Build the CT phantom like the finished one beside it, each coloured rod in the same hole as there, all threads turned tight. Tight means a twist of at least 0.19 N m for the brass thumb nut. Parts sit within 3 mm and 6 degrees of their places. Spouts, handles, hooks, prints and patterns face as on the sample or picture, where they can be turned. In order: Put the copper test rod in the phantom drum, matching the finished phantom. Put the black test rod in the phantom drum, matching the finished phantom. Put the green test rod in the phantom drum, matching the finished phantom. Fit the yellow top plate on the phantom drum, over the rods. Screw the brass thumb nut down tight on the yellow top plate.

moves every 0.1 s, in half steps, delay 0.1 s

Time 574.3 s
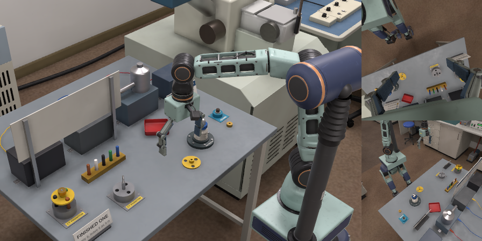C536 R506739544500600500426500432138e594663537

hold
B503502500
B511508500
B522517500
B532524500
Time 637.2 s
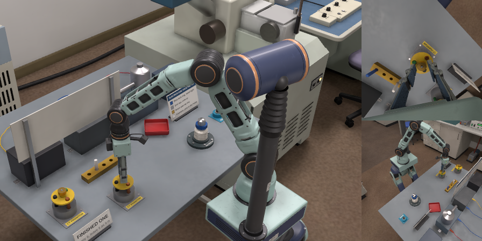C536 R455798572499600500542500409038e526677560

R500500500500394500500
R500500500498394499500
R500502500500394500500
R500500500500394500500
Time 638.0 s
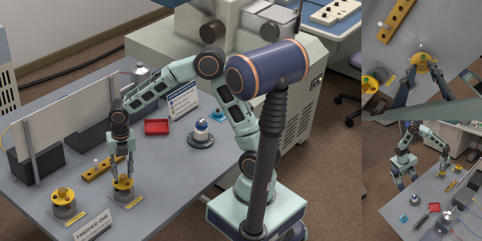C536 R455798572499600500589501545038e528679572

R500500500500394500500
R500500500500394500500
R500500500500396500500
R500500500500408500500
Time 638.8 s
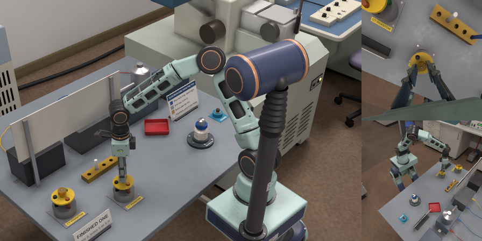C536 R455798572499600500491500600028e530684585

hold
hold
R500500500500500500492
hold
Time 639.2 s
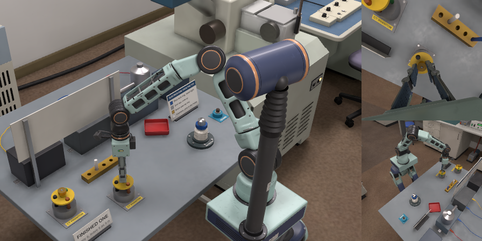C536 R455798572499600500490500600028e530684585

hold
R499500502500518500500e501508515
R499500502500540500500
R499500502500566500500
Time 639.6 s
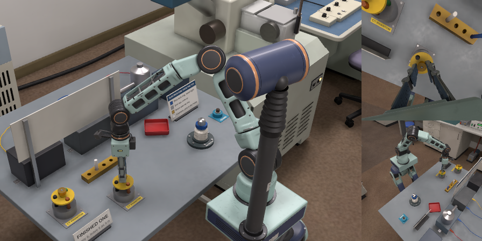C536 R455798572499600500504500600027e530685586

R500500500500588500500
R500500500500600500500
R500498500500606500500
R500498500500608500500
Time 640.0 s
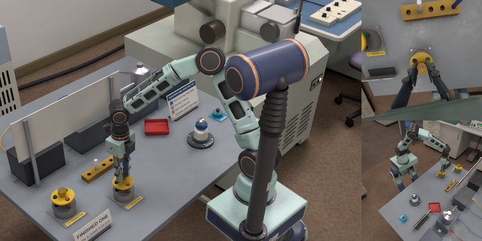C536 R455798572500600500569501572027e529681580

R500498500500608500500
R500498500500608500500
R500498500500610500500
R500498500502610501500
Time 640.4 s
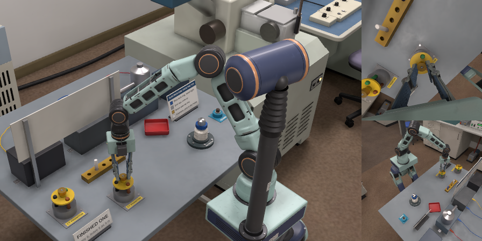C536 R455798572500600499600500499027e528679573

R500498500502608501500
R500498500500608500500
R500498500500608500500
R500498500500608500500
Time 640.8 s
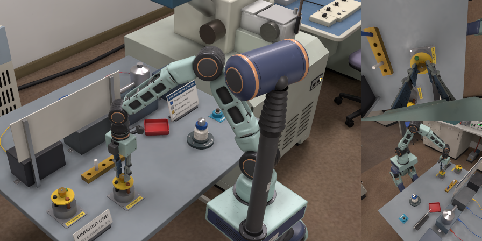C536 R455799572500600499568500427027e527677567

R500498500500608500500
R500498500500608500500
R499498502500610500500
R499498502500610500500
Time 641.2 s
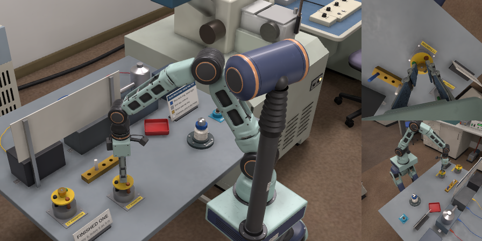C536 R455799572499600499494499400027e526677561

R499498502500608500500
R499498502500608500500
R499498502500610500500
R499498502500610500500
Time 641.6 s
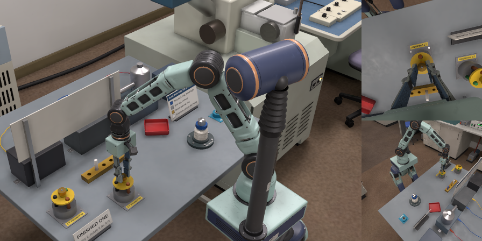C536 R455799572500600500423499436027e524676556

R499498502500608500500
R499496502500608500500
R499496502500610500500
R499496502500610500500
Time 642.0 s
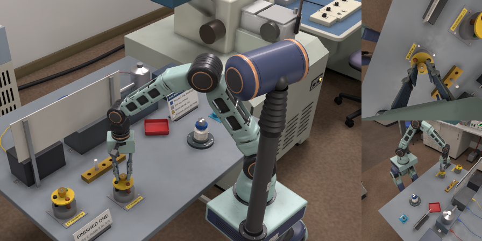C536 R455799572499600499401499512027e523677550

R499496502501610498500
R499496502501610498500
R501496503500608500500e492506466
R501496503500608500500
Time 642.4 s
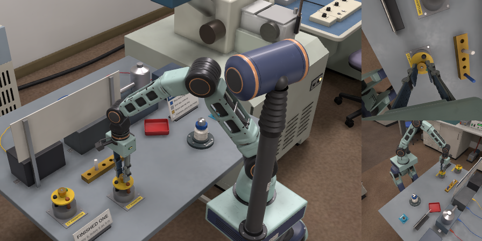C536 R455799572499600499441500581027e521677544

R502496501501608498500
R502496501501608498500
R502496501500604500500
R502496501500586500500
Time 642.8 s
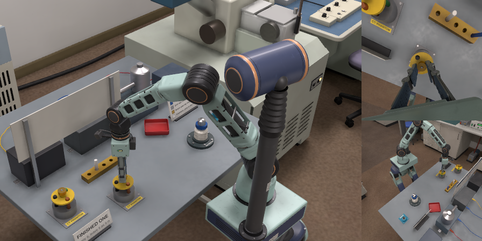C536 R455799572499600500517501599027e520679538

R502496501501562498500e489510469
R500496500500534500500
hold
hold
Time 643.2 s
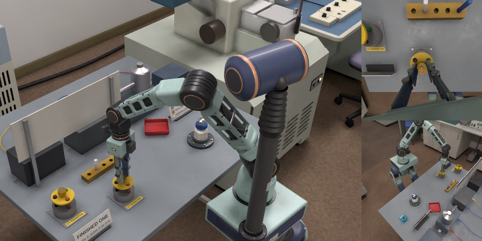C536 R455799572499600500545501589027e518680534

hold
hold
R502494501
R502492501
hold
hold
R502498501
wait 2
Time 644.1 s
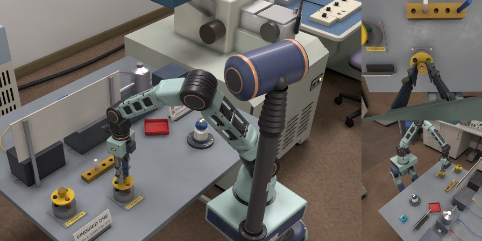C536 R455799572499600500545501590027e518680534

hold
R500496500500482500510e499504491
R500492500500460500500
R500494500500436500500
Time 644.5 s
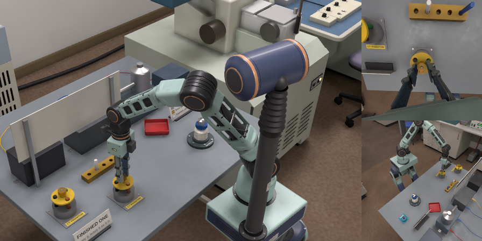C536 R455798572499600500531501595038e518680533

R502500501500416500500
R500502500500402500500
R501500498500394500500
R500500500500394500500
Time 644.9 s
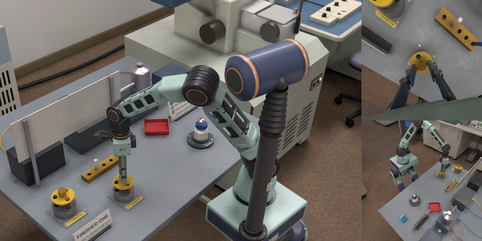C536 R455798572500600500463500593038e520679539

R500500500500394500500
R500500500500394500500
R500500500500394500500
R500498500500392500500
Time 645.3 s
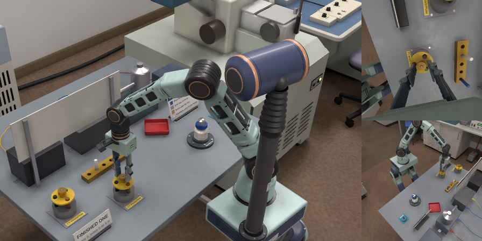C536 R455798572500600500408500539038e522677545

R498498499500392500500
R498500499500394500500
R500502500500394500500
R500500500500396500500
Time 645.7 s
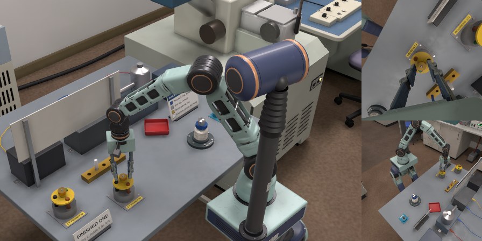C536 R455798572500600500408500460038e523677550

R500500500500394500500
R500500500500394500500
R502500501498394499500e505498518
R500500500498392499500
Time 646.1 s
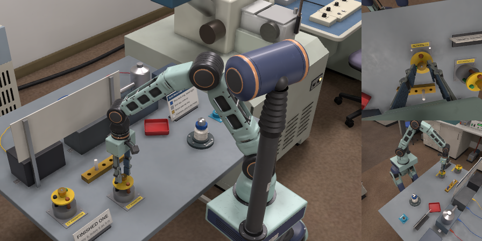C536 R455798572500600500464500407038e525676555

R500500500500392500500
R500500500500392500500
R500500500500394500500
R500502500500394500500
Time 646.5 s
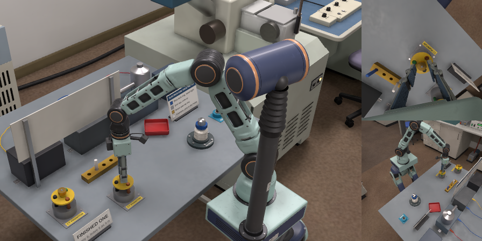C536 R455798572500600500542500409038e526677560

R500500500500392500500
R500500500500394500500
R500500500500394500500
R500500500500394500500
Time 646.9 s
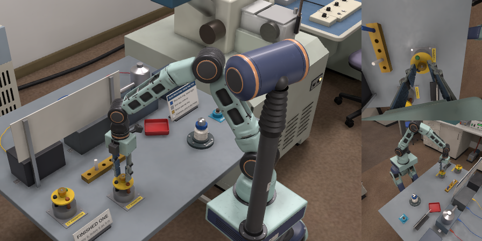C536 R455798572500600500595500467038e527677566

R500500500500396500500
R500500500500394500500
R500502500500392500500
R500502500500392500500
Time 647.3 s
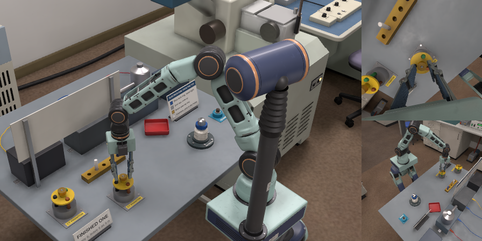C536 R455798572500600500590500544038e528679572

R500500500500394500500
R500500500500396500500
R500500500498396499500
R500500500498408499500e506518540
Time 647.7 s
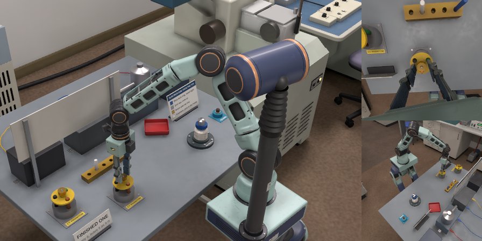C536 R455798572500600500531500595038e529681579

R500502500500422500484e506522546
R500500500500450500500e506520540
R500500500500476500500
Re502508513
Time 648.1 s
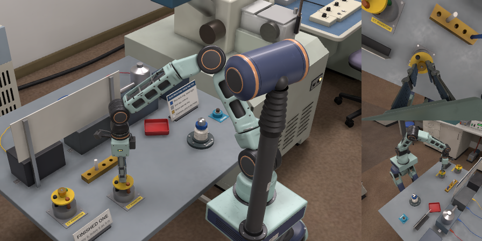C536 R455798572500600500491500600027e530685586

R500500500500498500500
R500500500500500500493
R500500500500500500504
hold
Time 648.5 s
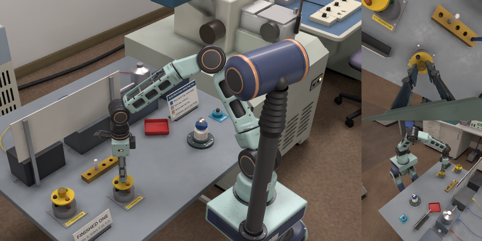C536 R455798572500600500490500600027e531685588

hold
R499502502
R499504502
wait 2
R499504502500518500500e499506508
R499504502500540500500
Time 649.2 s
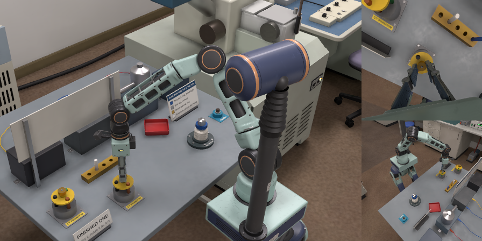C536 R455798572500600500492500600027e531686588

R499504502500566500500
R499502502502588501504
R500504500502602501500
R500502500500608500500
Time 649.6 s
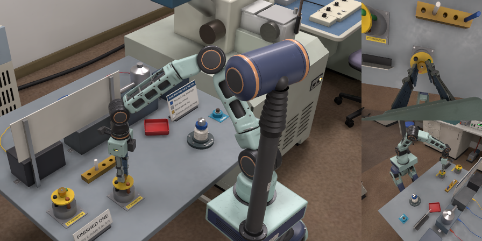C536 R455798572500600499544501590026e530683583

R500502500500610500500
R499502502500606500500
R500500500500478500500
hold
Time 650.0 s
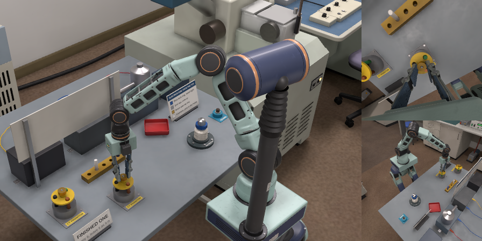C536 R455798572499600499591501542028e529681579

hold
hold
hold
R499500502500504500490
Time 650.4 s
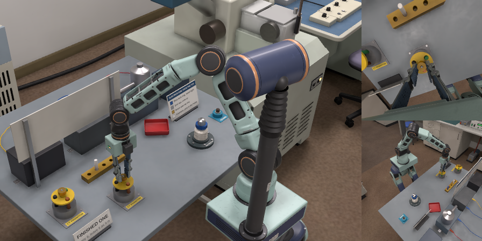C536 R455798572500600499576501565026e530682580

R499500502500508500500
R499500502500512500500
R500500500500512500500
hold
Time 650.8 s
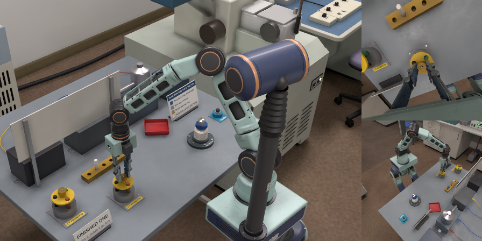C536 R455798572500600499579501562026e529681580

R500500500
hold
hold
R500500500500504500515
hold
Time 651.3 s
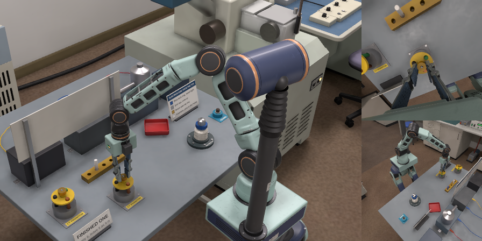C536 R455798572500600499580501560028e529681580

hold
hold
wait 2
R500490500
R500476500
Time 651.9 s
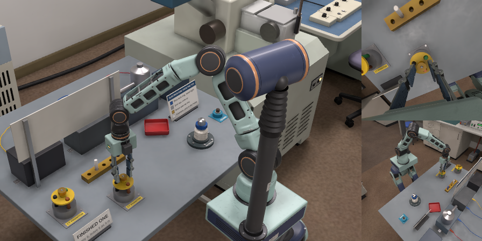C536 R455798572500600499580501559041e530681580

R500454500
R500436500500500500539
R500426500
R501428498
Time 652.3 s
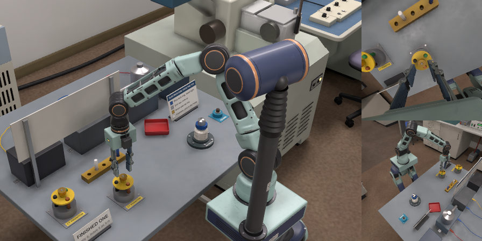C536 R455787572499600499580501559048e535677577

R500440500
R500452500
R500468500
R498482499
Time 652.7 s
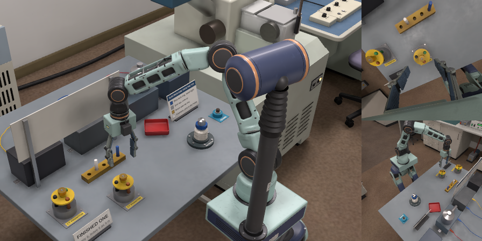C536 R455775572499600499580501559080e538674574

hold
R500498500
hold
hold
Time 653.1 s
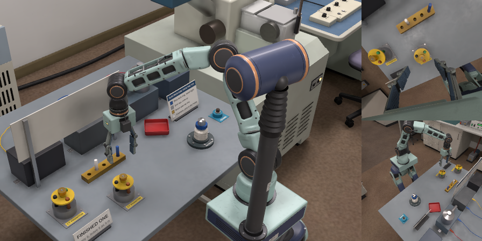C536 R455773572499600499580501559080e539674574

hold
hold
hold
hold
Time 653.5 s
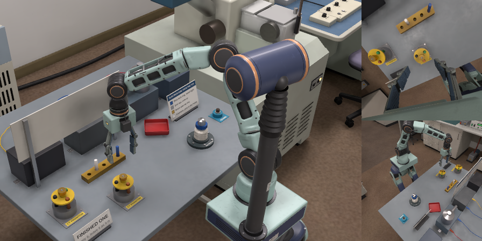C536 R455773572499600499580501559080e539674574

hold
hold
hold
hold
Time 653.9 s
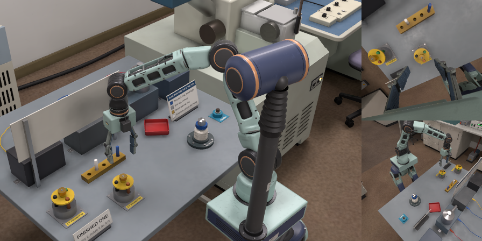C536 R455773572499600499580501559080e538674574

done
